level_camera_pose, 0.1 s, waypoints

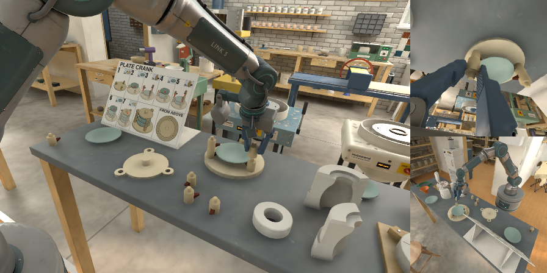R 157 342 607, 14 94 33, -89 -2 45, 26. Base. Camera 1316, 3 46 89, 100 -6 0
R539585402514594533411498545026 B500500500

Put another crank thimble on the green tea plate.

R541584406509592539405497530000
